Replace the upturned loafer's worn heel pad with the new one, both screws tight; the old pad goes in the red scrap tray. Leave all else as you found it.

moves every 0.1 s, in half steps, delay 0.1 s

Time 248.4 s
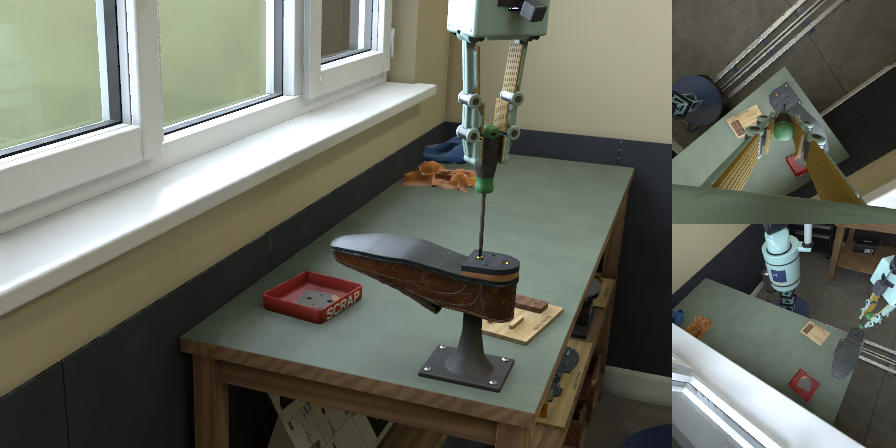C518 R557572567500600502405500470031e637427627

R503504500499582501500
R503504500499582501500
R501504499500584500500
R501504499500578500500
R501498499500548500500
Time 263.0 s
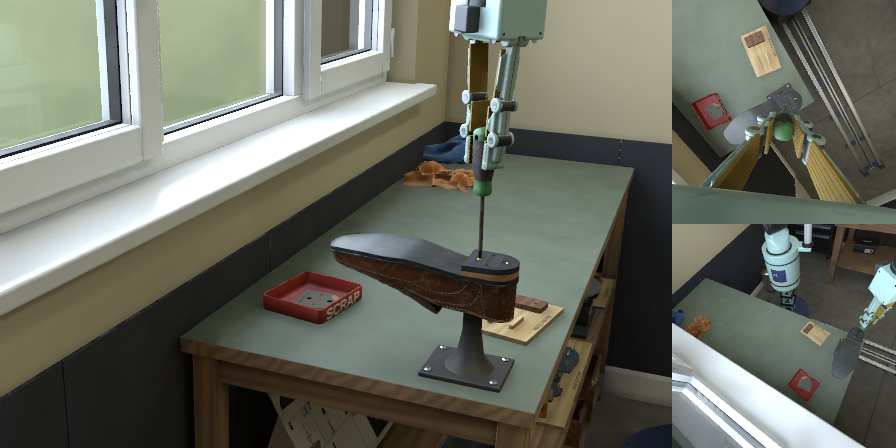C518 R556573566499600500539501408031e637427627

R500504503500582500500
R500504503500582500500
R500504503500582500500
R503504503499582501500
R501504501499582501500
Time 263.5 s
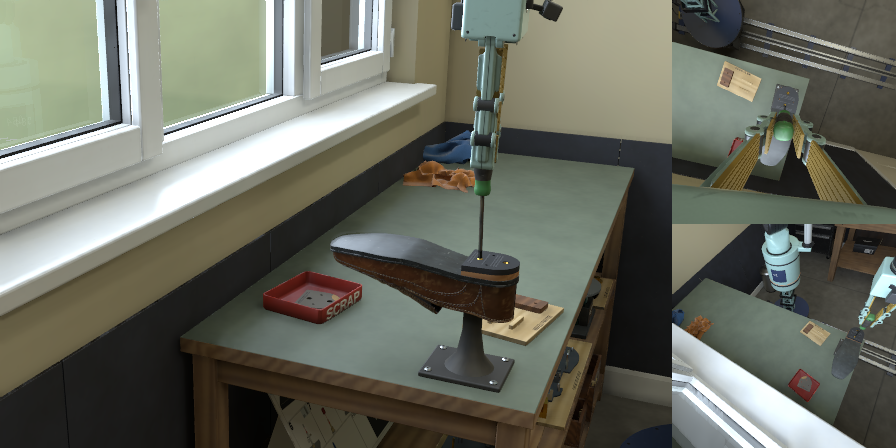C518 R556573567499600501465501406031e637427627

R501504501500582500500
R501504501500582500500
R503504503499582501500
R504504502499582501500
R503504500500582500500
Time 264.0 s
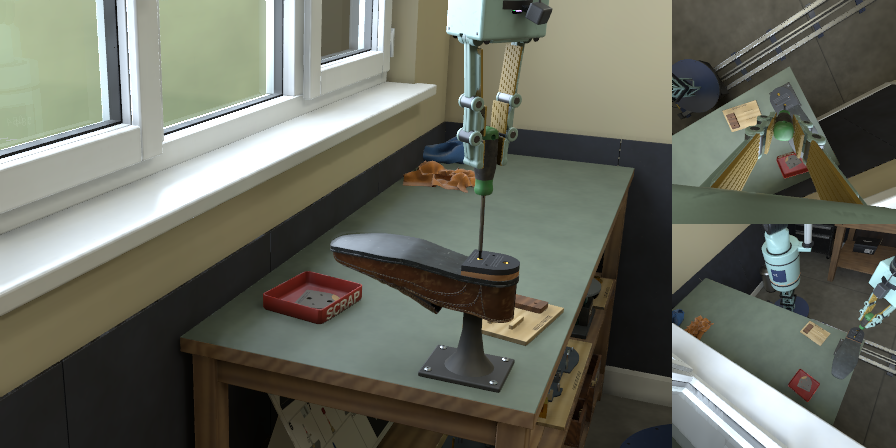C518 R557573567500600502407500463031e637427627

R501504499500582500500
R503504500500582500500
R503504500499582501500
R501504499499582501500
R503504497500576500500
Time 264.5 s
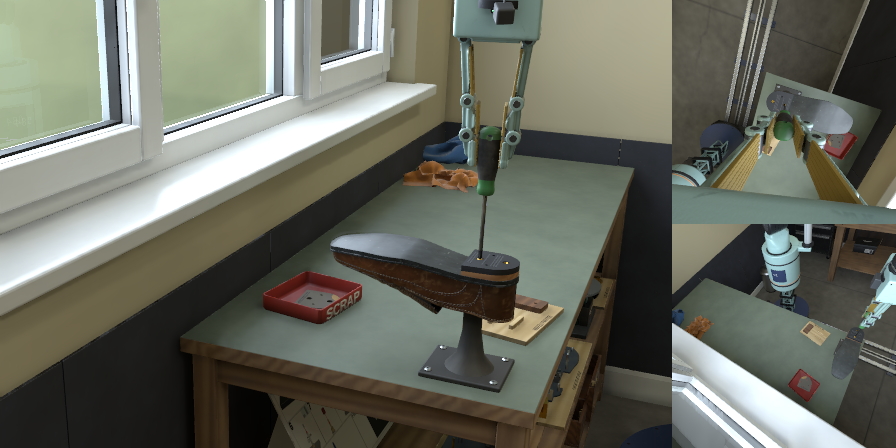C518 R558573567501600501404500529031e637427627

R501498499500550500500
R500492500500514500500
R499490501500470500500
R499494501500436500500
R499498501500420500500
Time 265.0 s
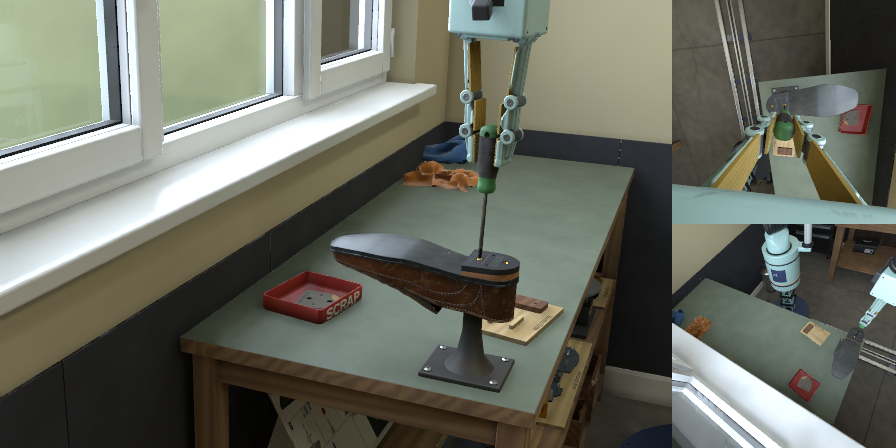C518 R558572567501600501416500554031e637427628

R497500500500418500500
R497500500500420500500
R496500501500420500500
R496498501500420500500
R496498498500418500500
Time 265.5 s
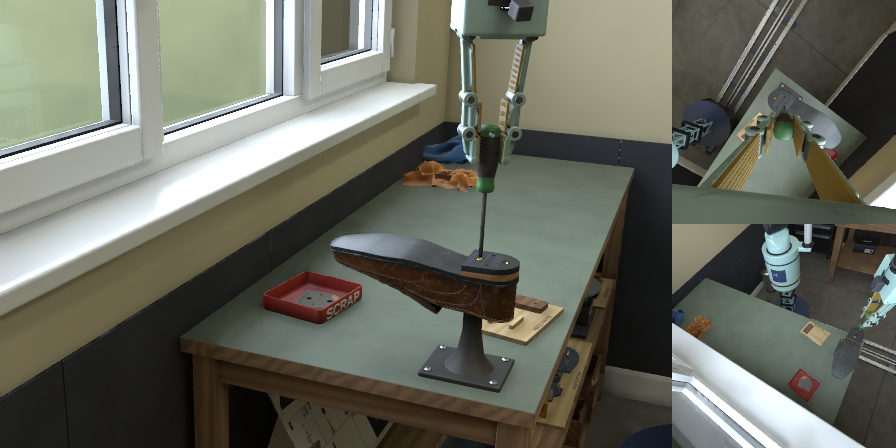C518 R557572567500600501402500483031e638427628

R496500498500420500500
R499500499500420500500
R499500499500418500500
R497498497499418501500
R497500497500420500500
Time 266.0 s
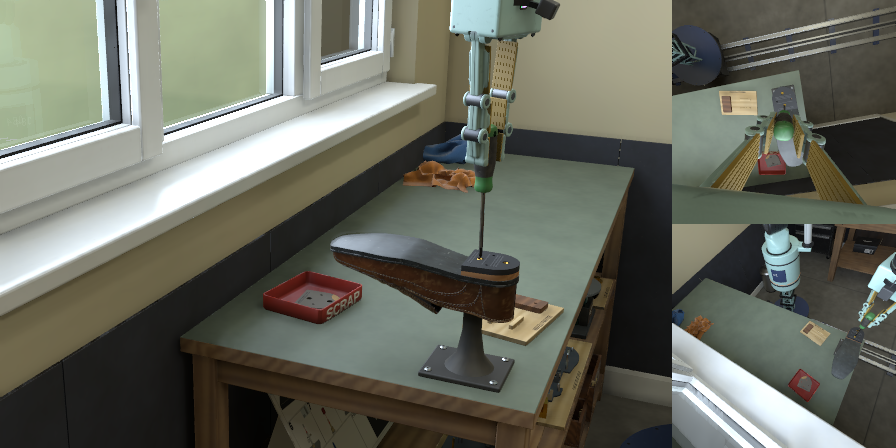C518 R556572567499600501440500420031e638427628

R499500499500420500500
R500500497500418500500
R500498497500418500500
R500498497500418500500
R500500497500420500500
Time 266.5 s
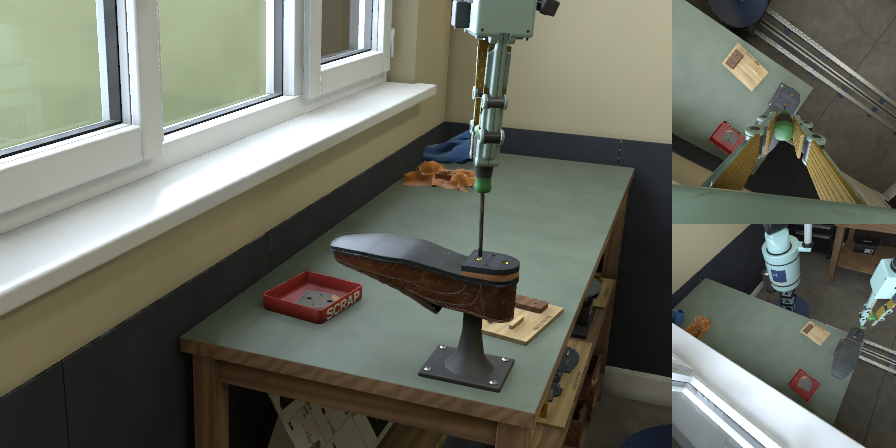C518 R556572566499600500512500401031e638427628

R502500496500420500500
R502500496500418500500
R502500496500418500500
R501500499500418500500
R503500497500420500500
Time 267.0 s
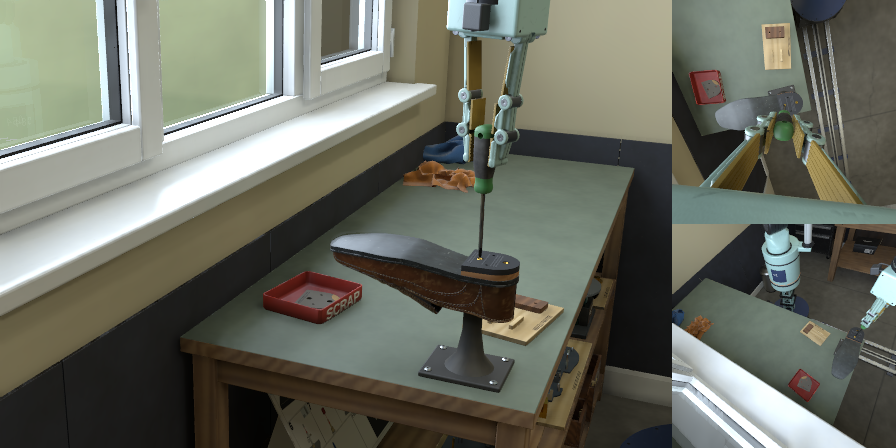C518 R556572565499600499582500442031e638427628

R504500499500420500500
R504498499500418500500
R503498500499418499500
R503500500499418499500
R503502500500420500500
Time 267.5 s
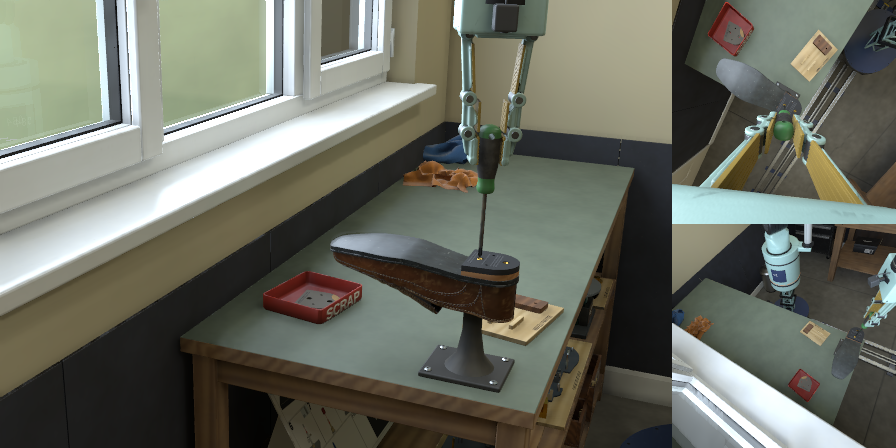C518 R557571565500600499600500507031e638427628

R504500502500420500500
R503498503500420500500
R501498501500418500500
R501500501500424500500
R501500501500452500500
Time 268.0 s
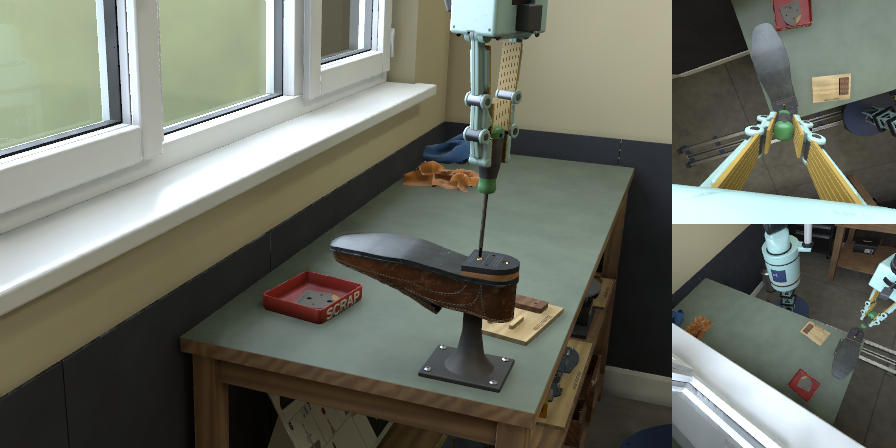C518 R558572565501600499568500573031e638427628

R501500501500482500500
hold
hold
R500508500
R500516500
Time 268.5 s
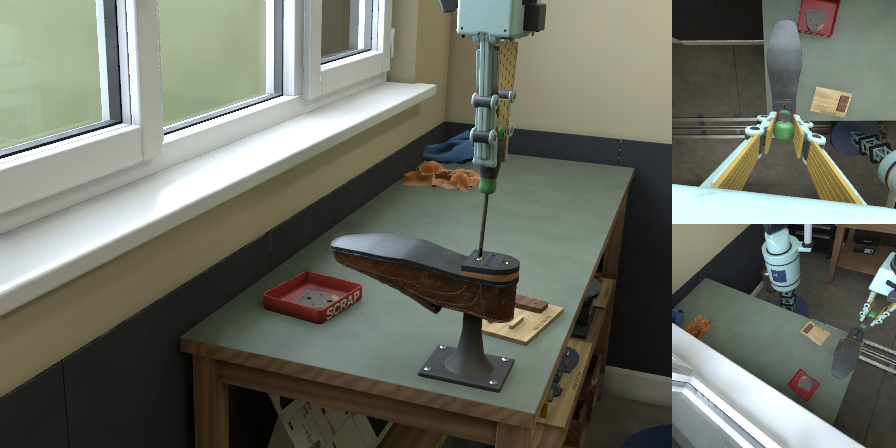C518 R558572565501600499551500586031e638427628

R500514500
R500508500
hold
hold
R500508500500514500500
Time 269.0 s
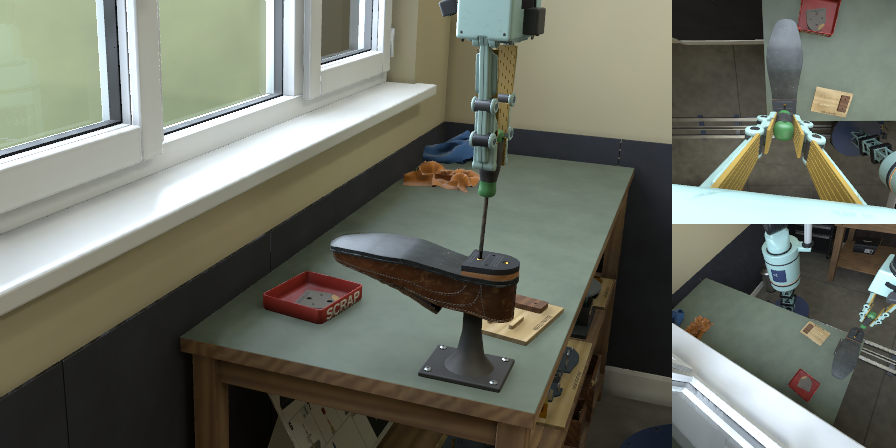C518 R558573565501600499551500586031e637427627

R500508500500530500500
R499508499500538500500
R499508499500540500500
R499508499500540500500
R499508499500540500500
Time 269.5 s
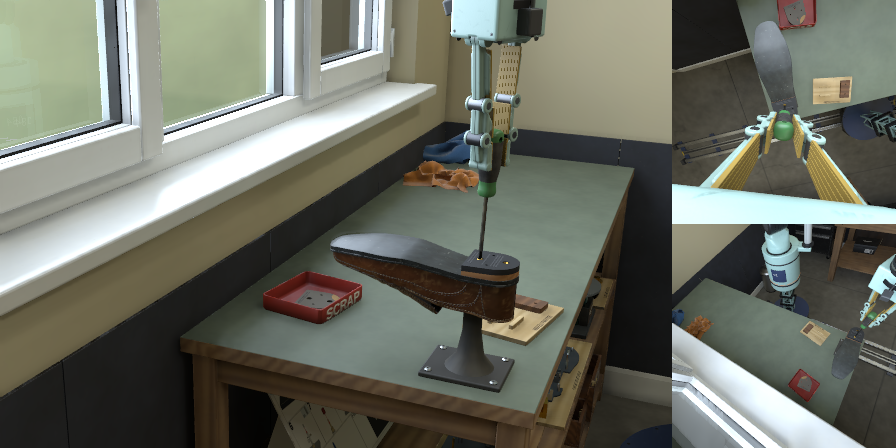C518 R558573565501600499573500568031e637427627

R499508499500538500500
R500508500500538500500
R499508501500540500500
R497508500500540500500
R497508500500538500500
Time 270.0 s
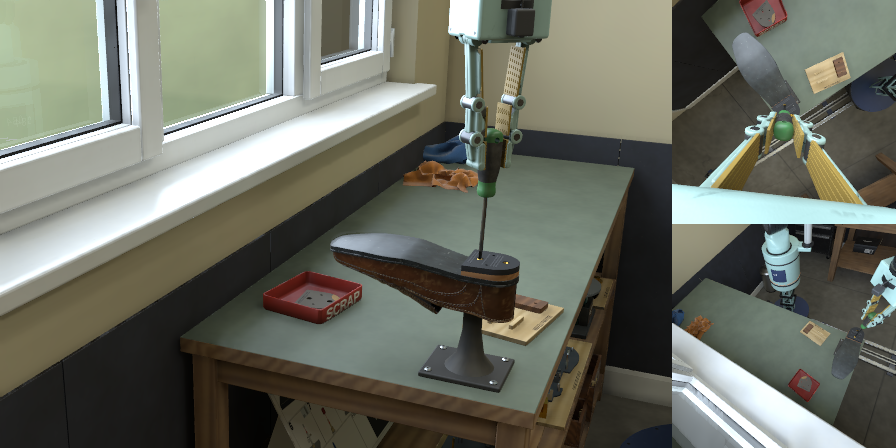C518 R557573565500600499592500538031e637427627

R499508499500538500500
R499508501500540500500
R497508500500540500500
R497508500500538500500
R499508501500538500500
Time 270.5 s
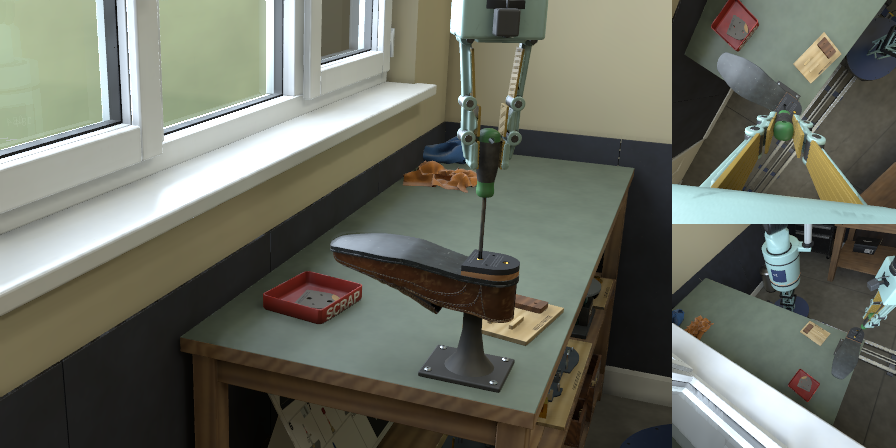C518 R557573565500600499600500504031e637427627

R499508501500540500500
R499508501499540501500
R497508500500540500500
R497508500500538500500
R497508500500538500500
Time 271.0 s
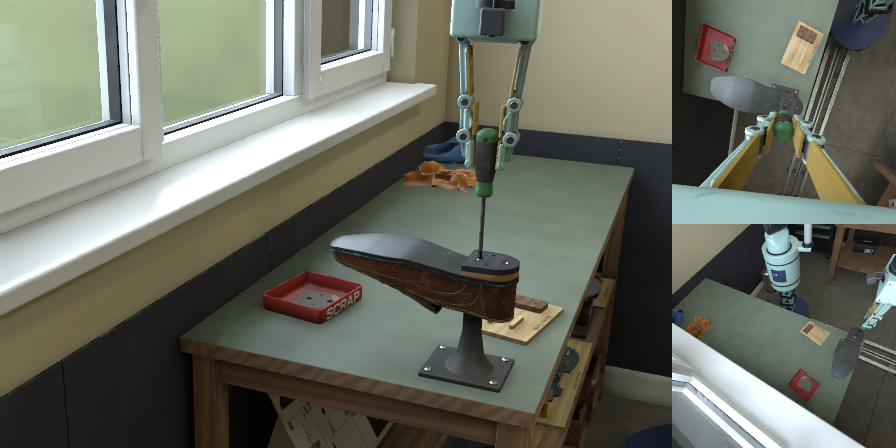C518 R556573565500600499595500468031e637427627

R499508501500540503500
R499508501501540501500
R499508501500540500500
R499508501500538500500
R500508503500538500500
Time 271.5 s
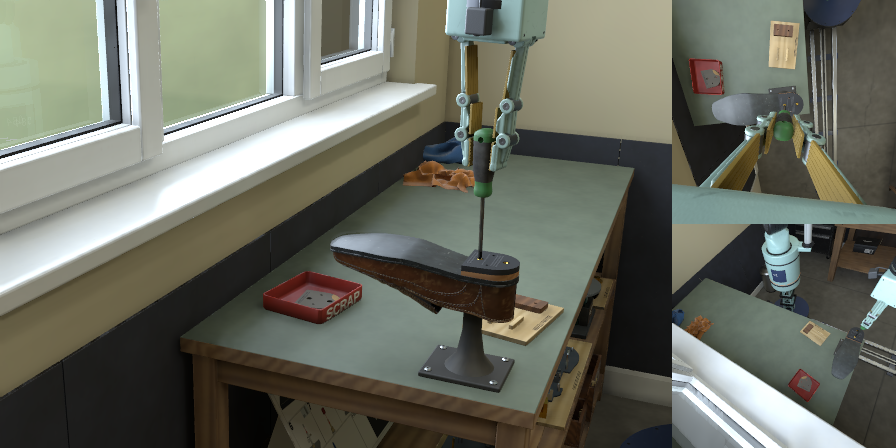C518 R556573565499600499578500437031e637427627

R500508500501540501500
R499508501500540500500
R499508501500540500500
R500508503500540500500
R501508501500542500500
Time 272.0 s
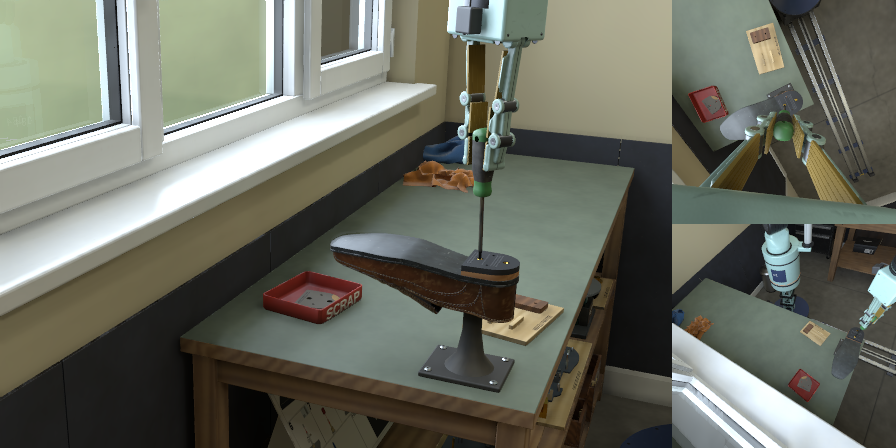C518 R556573566499600499552500415031e637427627

R501508501500540500500
R499508501500532500500
R499508501500522500500
R500508500500518500500
R500500500500500500500
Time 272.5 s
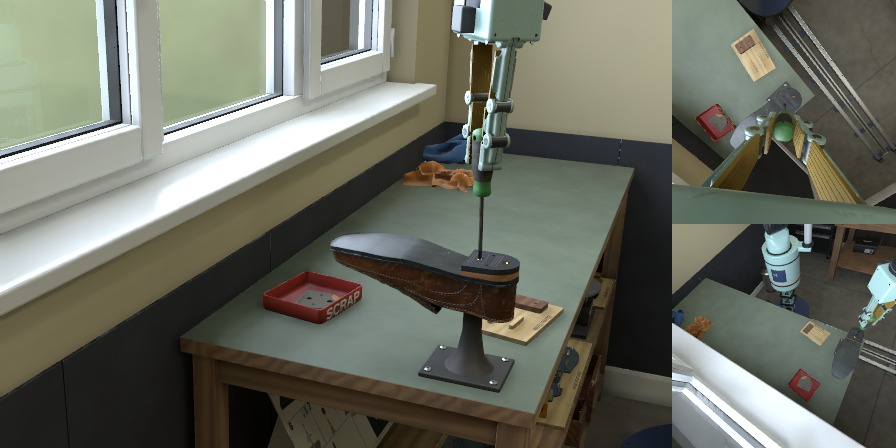C518 R556573566498600499530500405031e637427628

R500500500500494500500
hold
hold
hold
R500482500
R500466506501504501500
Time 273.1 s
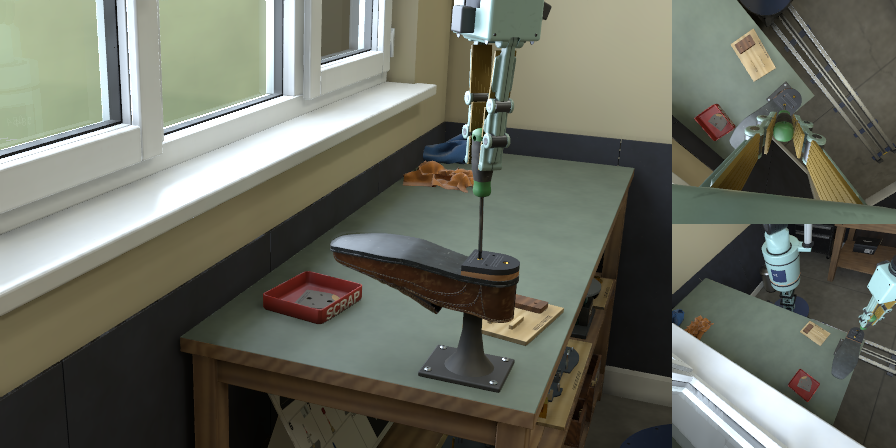C518 R556573566498600499531500405031e637427628

R497452532507524504500
R492456562510544507500
R490468586512558510500
R490482594514562512500
R494498599517564512500
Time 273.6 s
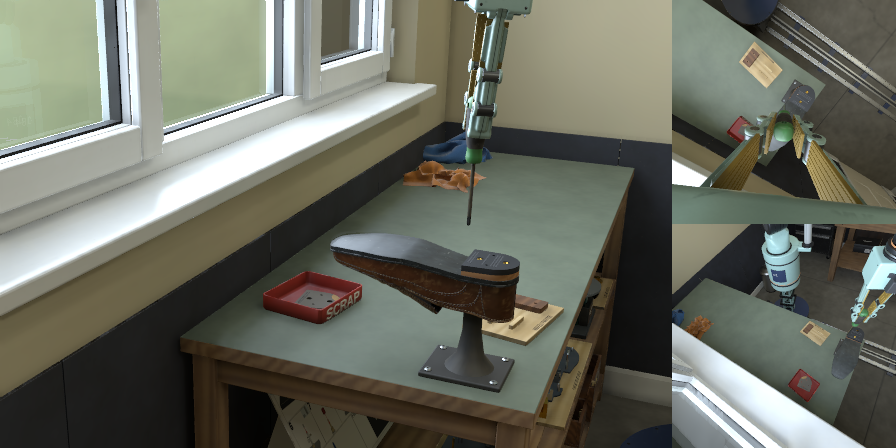C518 R554563582493599508492507401031e643419635

R497508596519566512500
R500520593519566512500
R501534592519566512500
R503546588518566513500
R506556582517564512500
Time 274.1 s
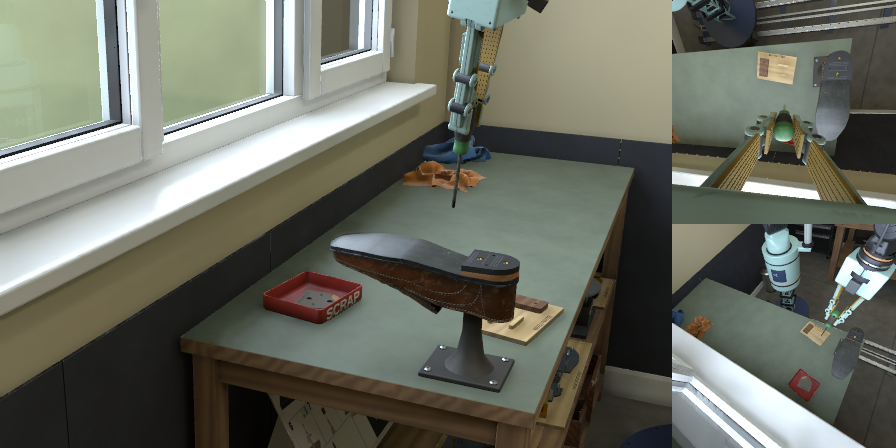C518 R554568605492597524441515421031e642418638

R507564572517564512500
R509572568517566512500
R508578561518566513500
R508580553517564512500
R508586547517564512500
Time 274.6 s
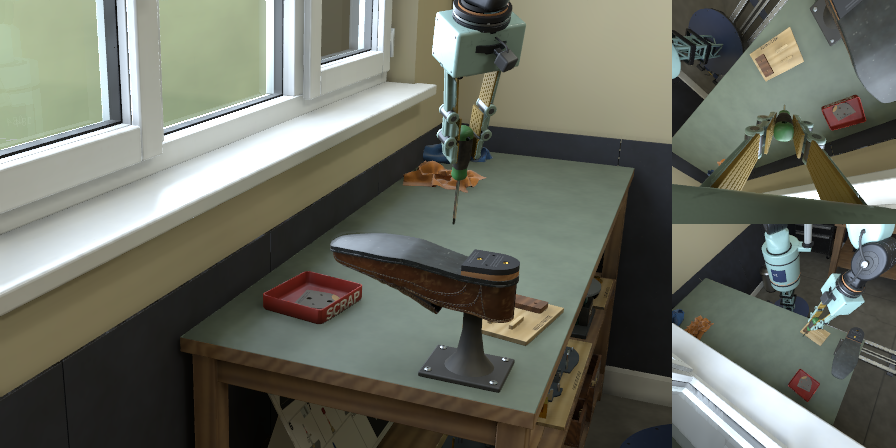C518 R556586623500592539405513471031e631427636

R508590544515566513500
R509590538515566513500
R509590533514562512500
R506596524510546510500
R501600513504528507500
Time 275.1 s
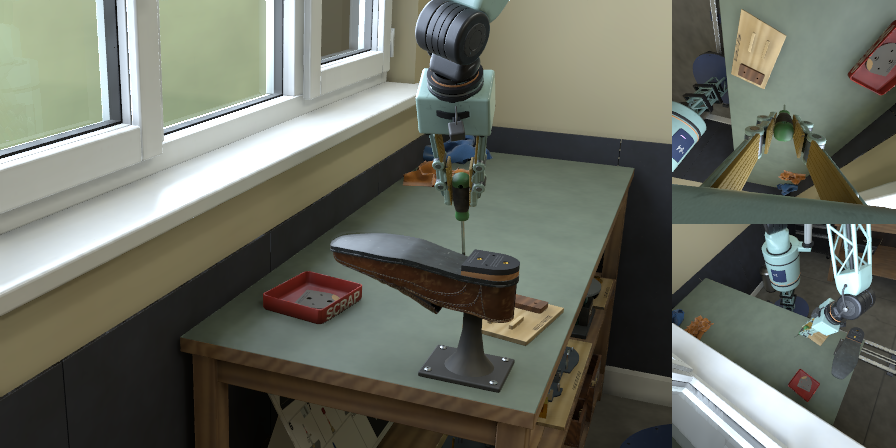C518 R558609633517587547405503530031e614446632

R495590489496514507500
R486576467486504508500
R483562456473498515500
R482556454460498518500
R483554458453500520500
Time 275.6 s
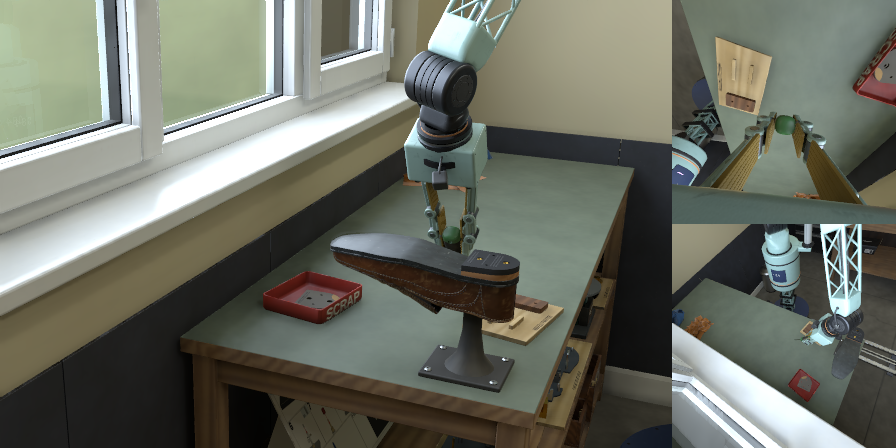C518 R555631627515591537408500538031e604459629

R483556461451500518500
R484562468453500517500
R487564474456500517500
R491558484467500514500
R493548490478500509500
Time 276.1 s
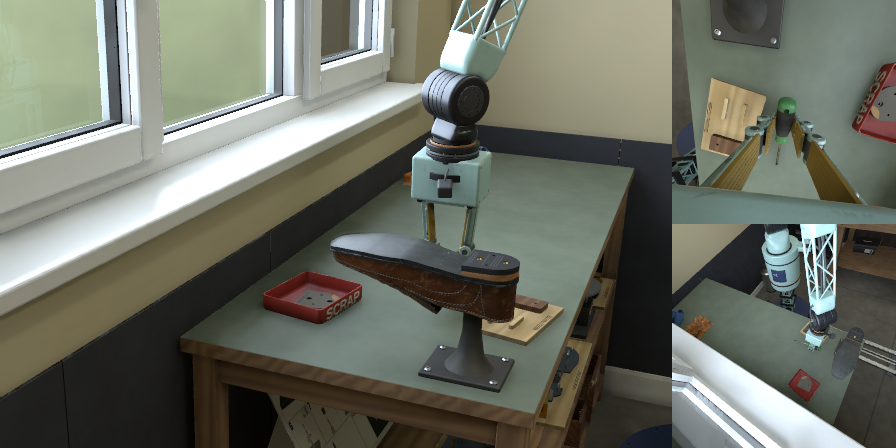C518 R552648619501600503408500539031e601458637

R495538494
R497528497
R499512499
R500502500497498503517
R500500500
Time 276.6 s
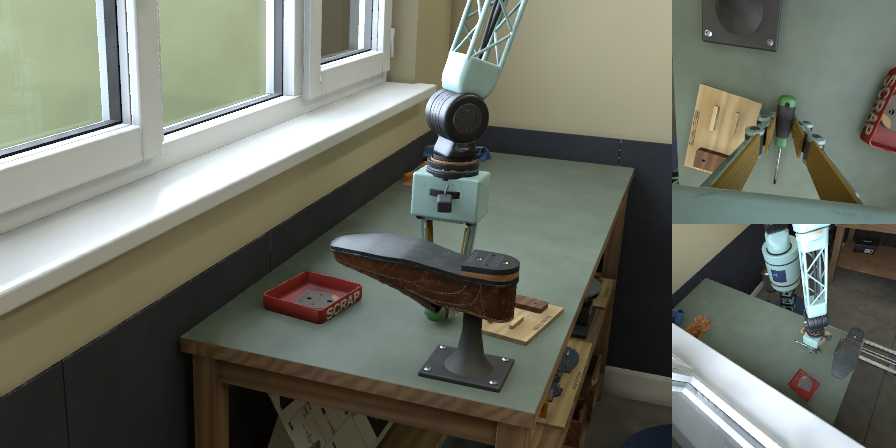C518 R551655617499600496408500539030e596463639

hold
R500500500500500500500
R500500500
hold
hold
hold
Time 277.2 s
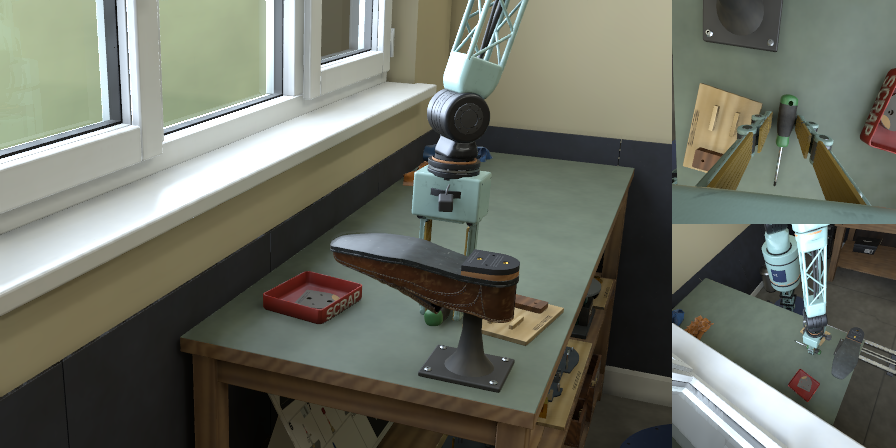C518 R551655617498600496408500538048e596463640

R501474501
R503444506
R509416522
R516410537499500499500
R521408549493500501500
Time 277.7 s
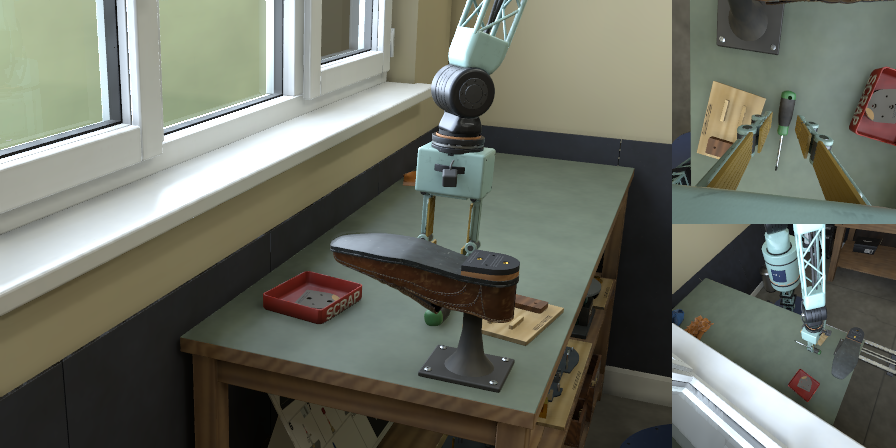C518 R552643620497600495408499538048e601454643

R521412552487500504540
R517436542484500504540
R512462527483500502540
R509478522484500504540
R508476520484500504540
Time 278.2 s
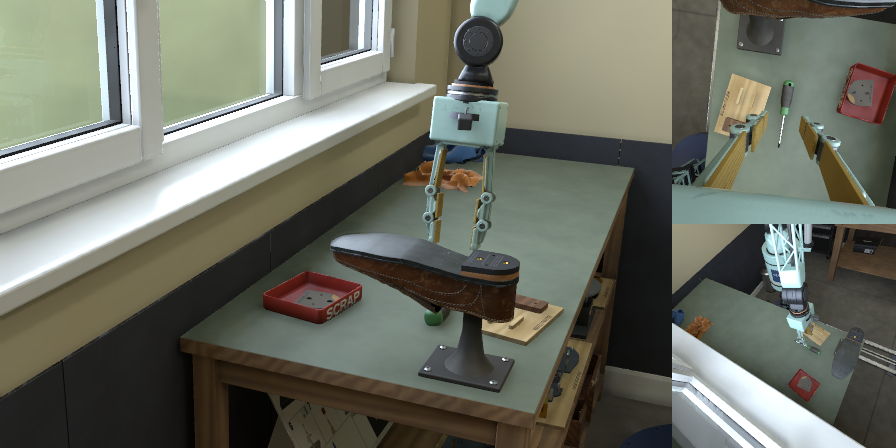C518 R556626630492598483408499538071e611436658

R509474522484500504540
R508476520484500504540
R508478520483500505540
R509480519483498505540
R506482519483498505540
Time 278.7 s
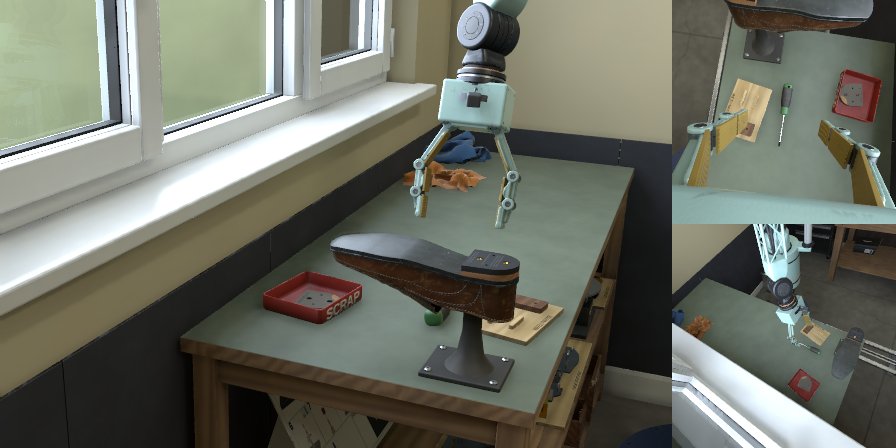C518 R559619636487594470408500539143e614430669

R506480519481500506500
R511476523477500508500
R512468530471500510500
R516460537466500513500
R517456542460500516500
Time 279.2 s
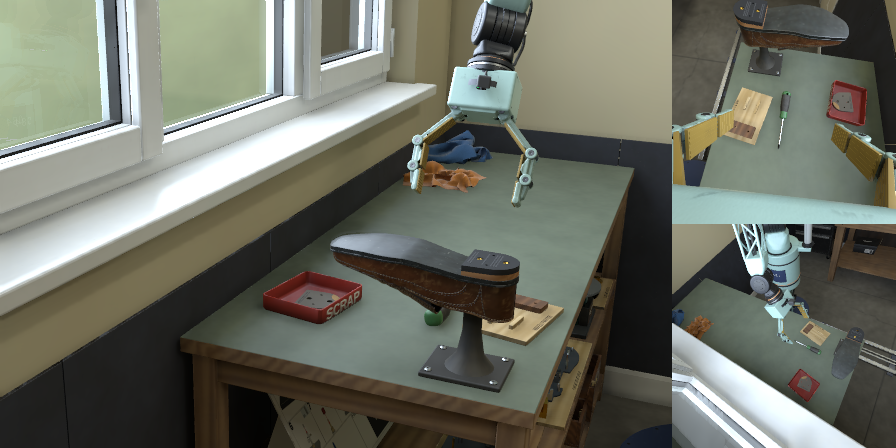C518 R561612642479586452408499539175e615427683

R517456542457498516500
R513462537463498513500
R510472526470498509500
R508484512
hold
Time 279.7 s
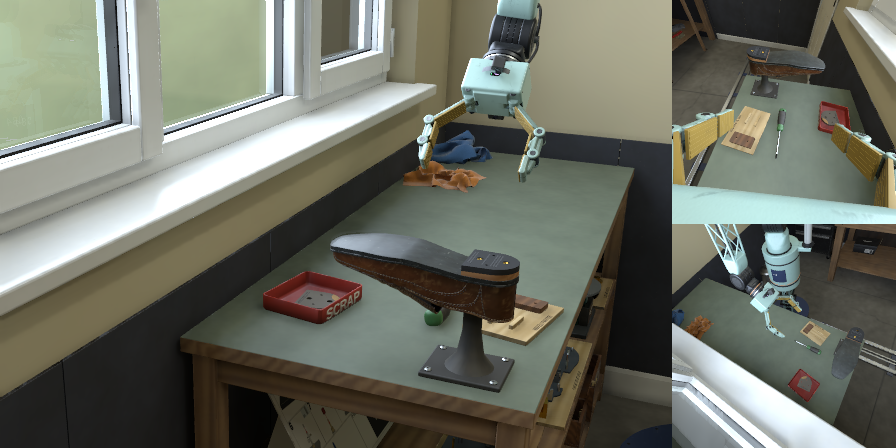C518 R565602651470566431408499539175e612430706

hold
hold
hold
hold
hold
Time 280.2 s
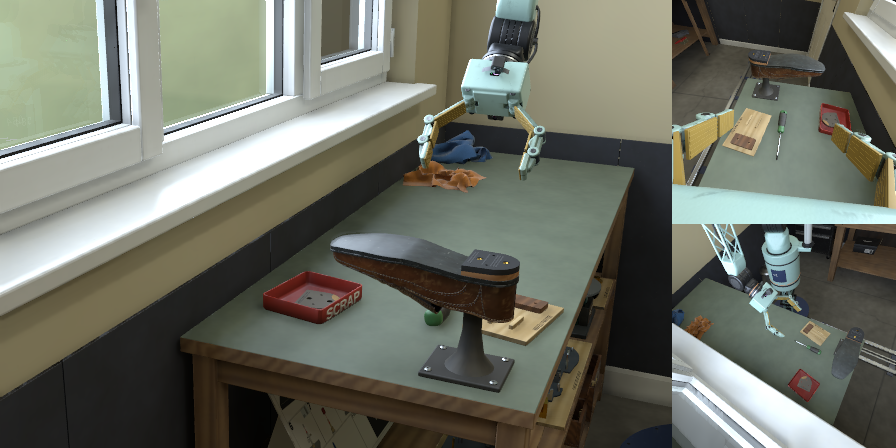C518 R565602651471565430408500538175e611431708

R501500499
hold
hold
hold
hold
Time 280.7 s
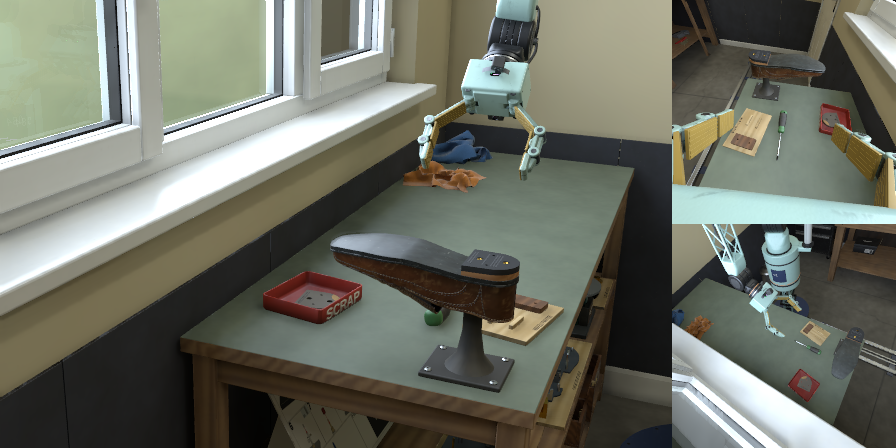C518 R565602651471565430408500538175e611431708

done
